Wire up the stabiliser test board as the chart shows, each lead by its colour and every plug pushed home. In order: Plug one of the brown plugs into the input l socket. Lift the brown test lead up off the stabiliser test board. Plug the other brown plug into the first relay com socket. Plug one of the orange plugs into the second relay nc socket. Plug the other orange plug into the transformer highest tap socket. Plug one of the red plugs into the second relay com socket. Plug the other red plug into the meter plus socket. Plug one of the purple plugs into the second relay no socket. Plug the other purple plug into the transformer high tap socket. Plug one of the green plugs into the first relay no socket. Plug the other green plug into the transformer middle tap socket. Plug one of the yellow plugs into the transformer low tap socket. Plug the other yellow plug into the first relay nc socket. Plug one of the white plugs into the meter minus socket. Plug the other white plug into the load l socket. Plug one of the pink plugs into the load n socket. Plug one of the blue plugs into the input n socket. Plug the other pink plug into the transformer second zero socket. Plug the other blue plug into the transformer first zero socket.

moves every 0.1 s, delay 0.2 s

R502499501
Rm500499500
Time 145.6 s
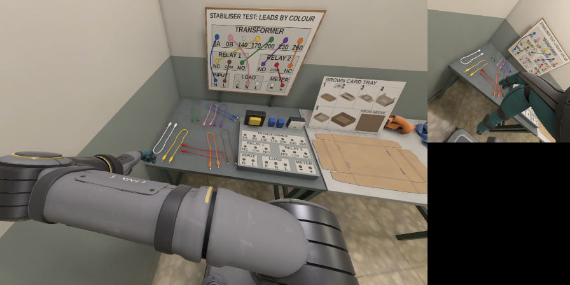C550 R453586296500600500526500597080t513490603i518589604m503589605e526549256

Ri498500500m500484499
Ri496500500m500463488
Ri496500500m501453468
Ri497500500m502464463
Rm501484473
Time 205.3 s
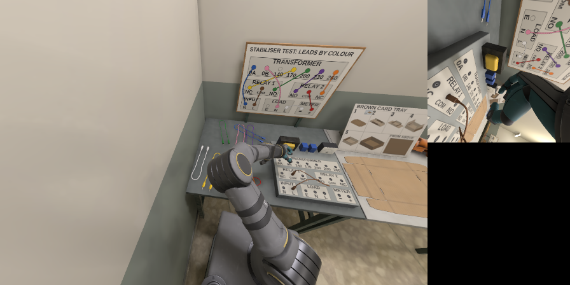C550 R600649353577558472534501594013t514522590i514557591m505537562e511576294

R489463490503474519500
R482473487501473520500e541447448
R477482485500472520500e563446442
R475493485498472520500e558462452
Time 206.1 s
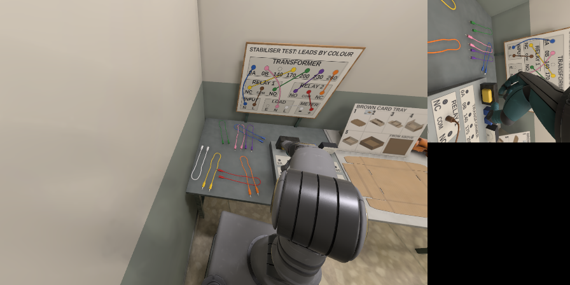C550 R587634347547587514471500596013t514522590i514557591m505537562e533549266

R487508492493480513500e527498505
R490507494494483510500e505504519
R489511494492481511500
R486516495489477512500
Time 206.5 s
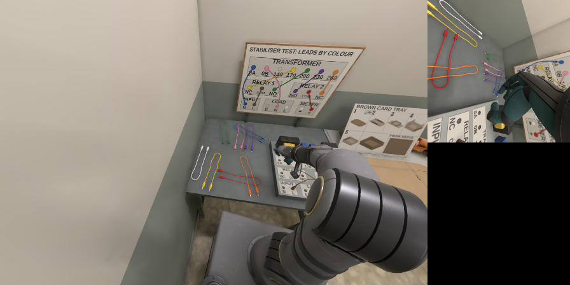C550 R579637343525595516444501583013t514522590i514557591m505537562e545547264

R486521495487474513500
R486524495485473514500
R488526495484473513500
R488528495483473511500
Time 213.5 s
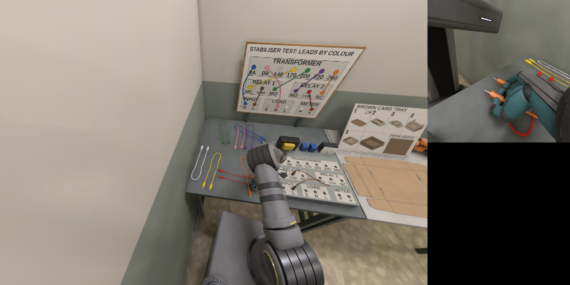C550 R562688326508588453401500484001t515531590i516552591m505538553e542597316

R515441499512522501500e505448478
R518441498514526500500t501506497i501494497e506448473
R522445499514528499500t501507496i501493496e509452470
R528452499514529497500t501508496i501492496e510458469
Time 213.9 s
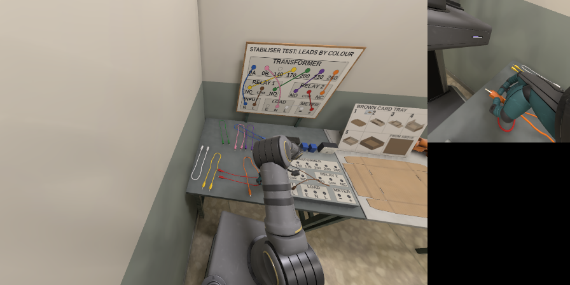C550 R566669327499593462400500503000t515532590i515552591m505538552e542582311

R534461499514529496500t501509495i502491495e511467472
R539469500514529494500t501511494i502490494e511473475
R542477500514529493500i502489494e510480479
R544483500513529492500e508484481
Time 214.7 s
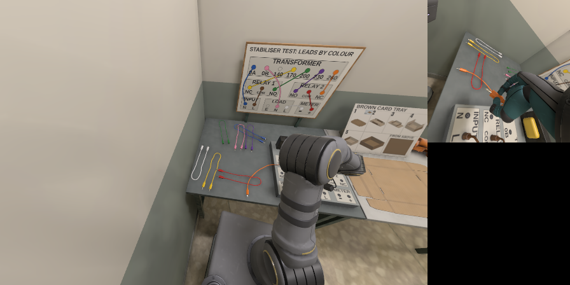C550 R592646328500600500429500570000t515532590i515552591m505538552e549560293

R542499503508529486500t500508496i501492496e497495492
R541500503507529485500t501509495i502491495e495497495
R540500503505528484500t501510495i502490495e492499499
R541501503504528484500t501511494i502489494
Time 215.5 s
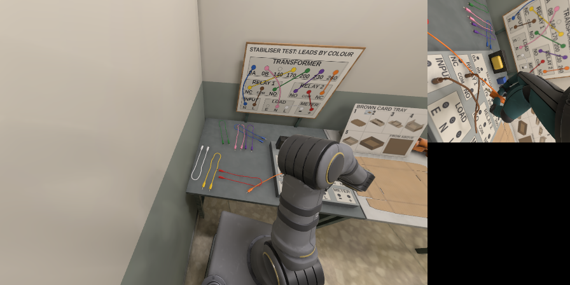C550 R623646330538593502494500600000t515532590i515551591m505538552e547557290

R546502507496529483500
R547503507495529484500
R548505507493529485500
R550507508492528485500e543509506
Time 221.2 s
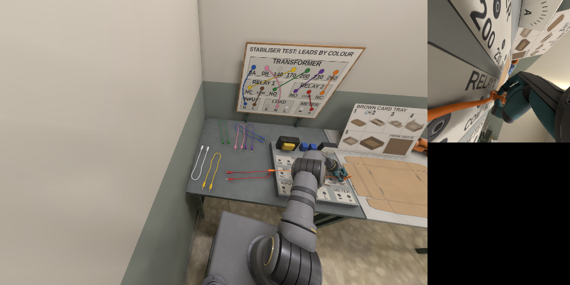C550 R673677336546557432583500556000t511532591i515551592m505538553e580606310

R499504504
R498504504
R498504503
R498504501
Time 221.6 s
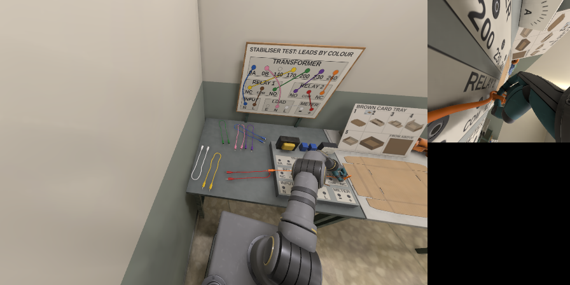C550 R674677336546557432583500556000t511531591i515551592m505538553e580606310

hold
hold
hold
R500501501t506519486i504482488
R501498501500500500500t505509493i502491494m500499504
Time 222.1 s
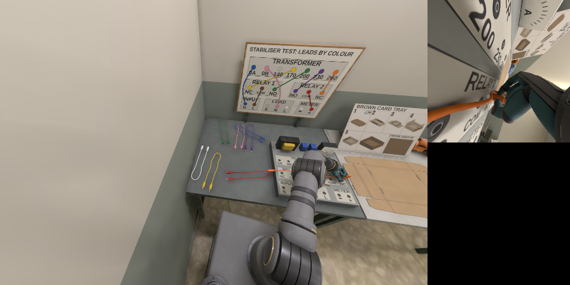C550 R673677336546557432583500556000t511531591i515551592m505538553e580606310

Rt503496499i500502499m500500506
R501497501t503490500i499506500m500499508
Rt502490501i499508501m500500506
R499496502t501492501i499506501m500499503
R494489507t500498499m500500501
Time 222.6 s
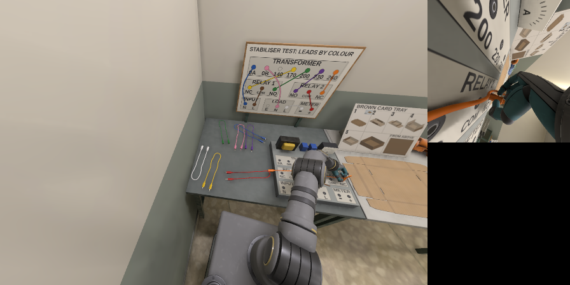C550 R673676336546557432583500556007t514525591i515554591m505537560e580606309

R488479514t500500499
R479466517502498502500
R472455516504496503500i500499500e475452501
R463448512508492506500e467435493
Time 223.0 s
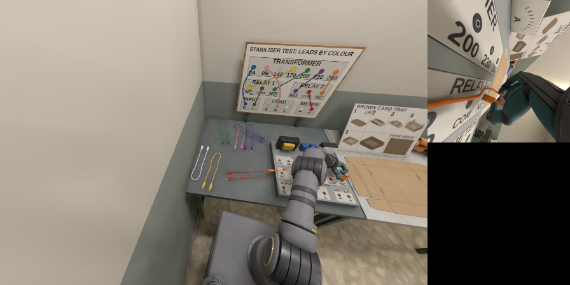C550 R671671339546558432583500556013t514521591i514558592m505536562e578603310

R456448506511488509500e464427482
R446457503514484513500e464426470
R437469502515482515500
R431483502516481518500
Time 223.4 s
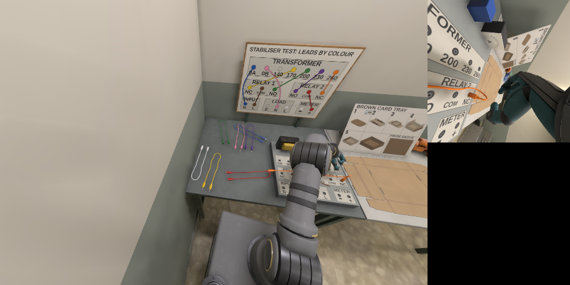C550 R657654344548568445576500565013t514521590i514557592m505536562e568582307

R429493502515480520500
R429500502514480522500
R429505503513479522500
R432511503511480522500
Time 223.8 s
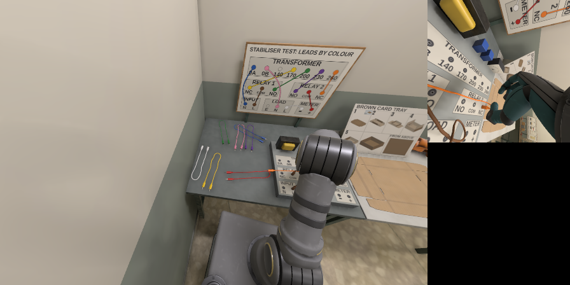C550 R632648345542586471557500582013t514521590i514557592m505536562e557561293

R434515503510481522500
R438519504508483520500
R443523504507484518500e524500486
R450528504505487516500e520505500
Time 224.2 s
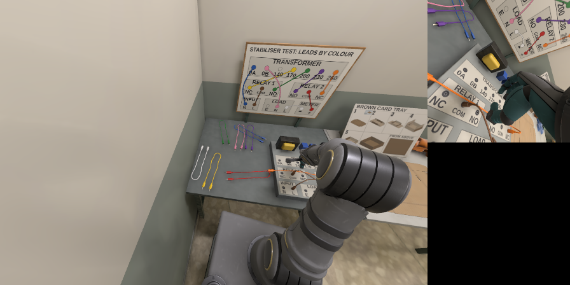C550 R607652347522597492535500594013t514521590i514557592m505536562e559552279

R459531503503490513500e513509511
R468529503501494508500
R477524502501497504500
R487514501
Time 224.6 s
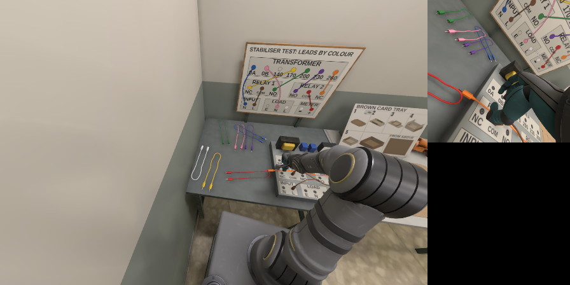C550 R589662349505600499520500598013t514521590i514557592m505536562e564553278

hold
hold
hold
R499510503499500499500
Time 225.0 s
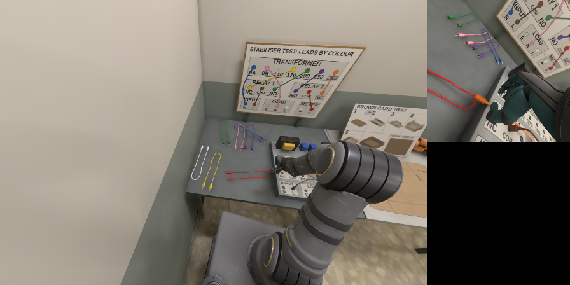C550 R584667349503600500519500598013t514521590i514557592m505536562e562555283

R499519506499501498500e487512524
R499526507499501497500e481517532
R500526507499501496500e478519532
R500523505e480519527
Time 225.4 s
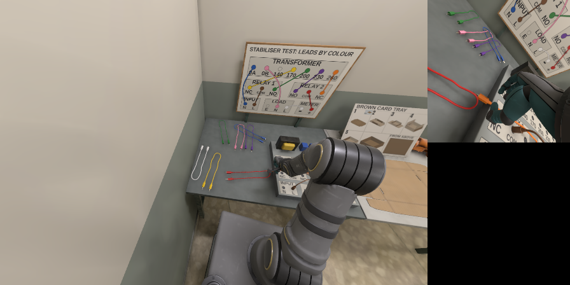C550 R584671350504600499519500598013t514521590i514557592m505536562e560557287

R500520503e483517522
R501516501e488514517
R501513500
R501508500
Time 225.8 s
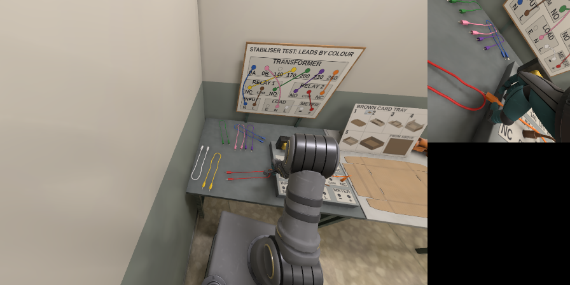C550 R584680352507600498520501598013t514521590i514557592m505536562e554564297

hold
hold
R500500500
hold
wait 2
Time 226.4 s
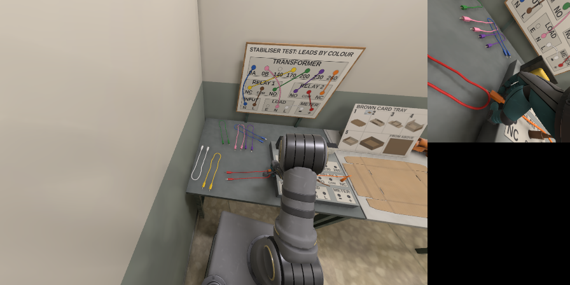C550 R584683352507600498520500598013t514521590i514557592m505536562e552567300

Rt500505500i500495500
hold
Ri500495500
Ri501495500
Rt500501500i500495500
Rt500502500i501495500
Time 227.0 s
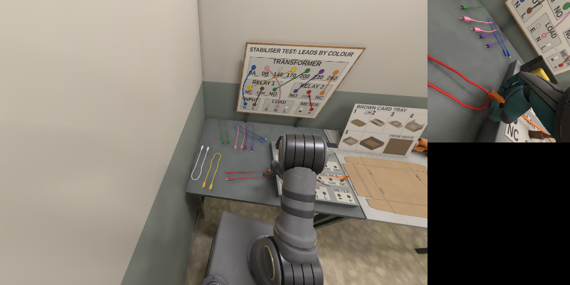C550 R584683352507600498520500598006t514525591i515553592m505536562e552567300

Ri501494500
Rt500500499i500498498
Rt501505497i501494496m500500498
Rt502510494i502491493m500500497
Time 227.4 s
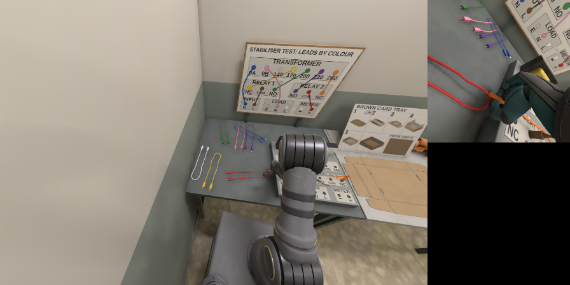C550 R584683352507600498520500598003t514527591i515548593m505536562e552567300

Rt501510495i502492495
Rt500505497i501495497m500500497
Rt500504498i500496497
Rm500500497
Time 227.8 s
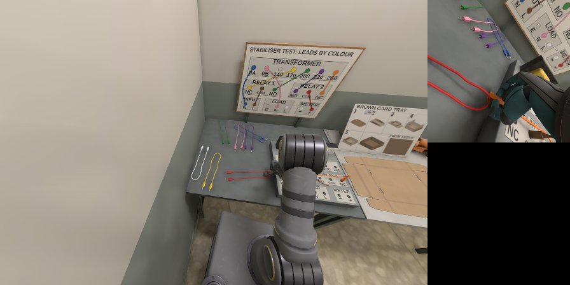C550 R584683352507600498520500598002t515527590i516547592m505536559e552567300

Ri500496498
Rm500500497
hold
hold
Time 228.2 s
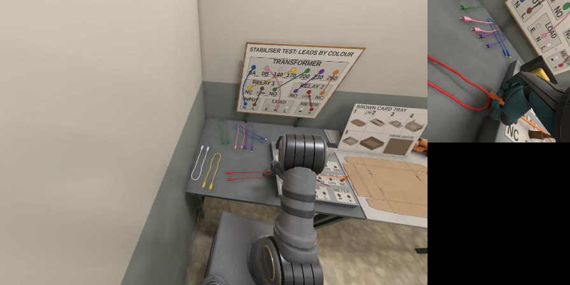C550 R584683352507600498520500598002t515527590i516547591m505537556e552567300

Rm500501498
Rt500503499i500497499m500501499
Rt500501500i500499500m500500501
Rt500499500i500501500m500499501
Rt500498500i500502500
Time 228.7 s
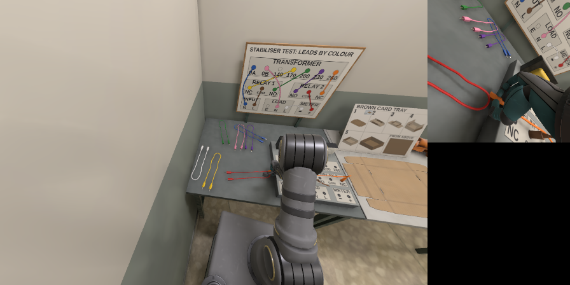C550 R584683352507600498520500598003t515527590i515547591m505537553e552567300

Rt500498500i500502500
Rt499496500i499506500m500500501
Ri499506500m500500504
Rt500499501i499505500m500500505
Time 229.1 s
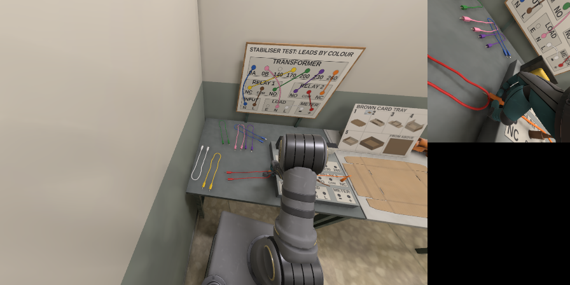C550 R584683352507600498520500598005t515525590i515549592m505536554e552567300

Rm500500505
R501502500m500500504
R502503500e495504504
R502503500m500500502e495504503
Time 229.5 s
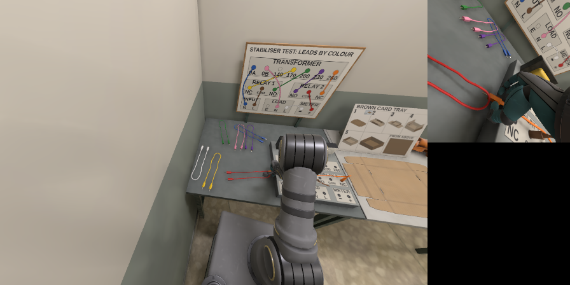C550 R584683352507600498520500598010t514523591i514555592m505536559e552567300

Re497502502
hold
hold
hold
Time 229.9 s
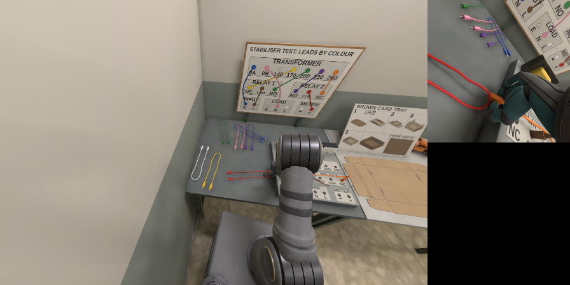C550 R584683352507600498520500598010t515523591i514555592m505536562e551568301

Rt500504500i501496500
Rt500505500i501495500
Ri501495500
Ri500495500
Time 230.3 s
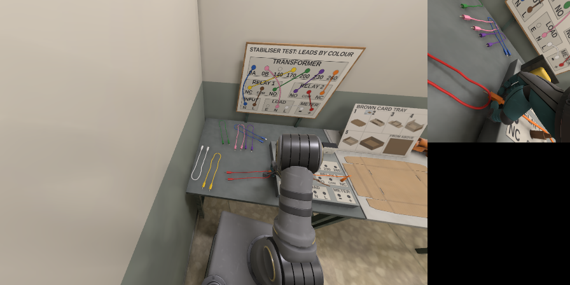C550 R584684352507600498520500598007t515525591i515553592m505536562e551568302

Ri500495500
Rt500499498i500498498
Rt500505497i501494496m500500498
Rt501510494i502491493m500500497
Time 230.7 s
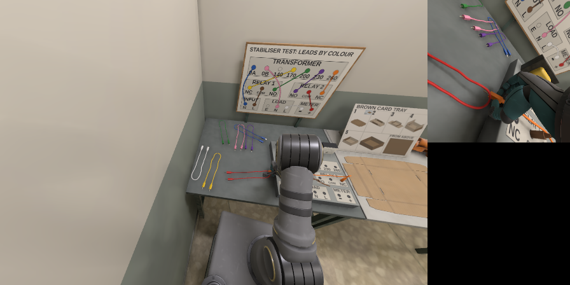C550 R584684352507600498520500598003t515527591i515549593m506536562e551568301

Ri502491495
Rt502511495i502490495m500500497
Rm500500497
Ri501489495
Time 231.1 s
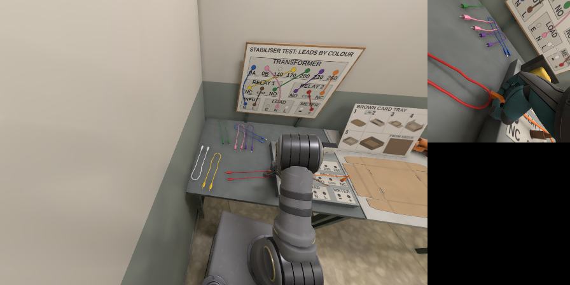C550 R584684352507600498520500598001t515528589i516548590m506536559e551568301

Rm500500497
hold
hold
Ri498490493m500500498
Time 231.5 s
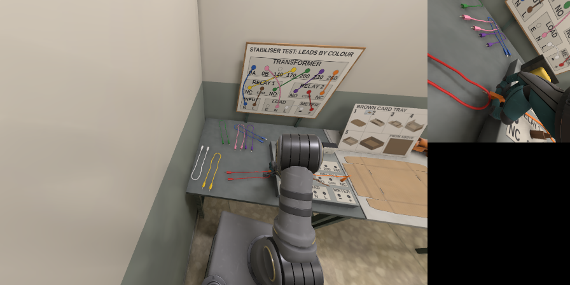C550 R584684352507600498520500598001t515528590i520547591m506536556e551568301

hold
hold
Ri501490494m500501499
hold
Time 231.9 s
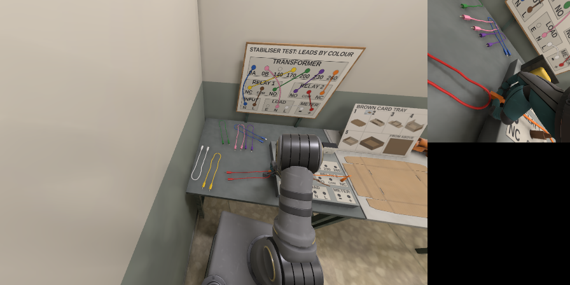C550 R584684352507600498520500598001t515528590i516547591m506536554e551568301

hold
hold
hold
hold
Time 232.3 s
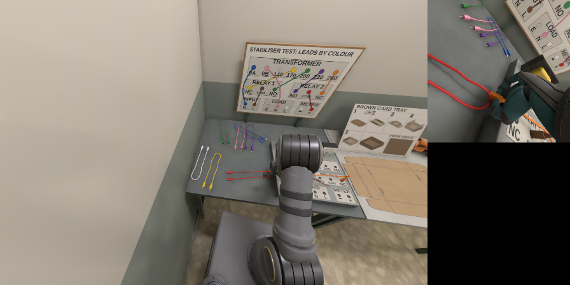C550 R584684352507600498520500598001t515528590i518547591m506537553e551568301

R503494500
R506487500e498493493
R511476501e504486485
R515468503e512481478
R520462506e522477472
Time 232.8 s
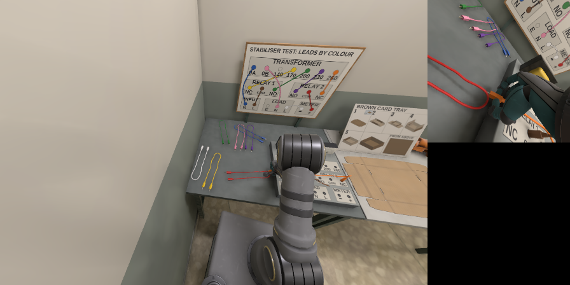C550 R585682352507600498520500598001t515528590i518547591m506537553e551567300

R523462507
R518473505
R510486503
hold
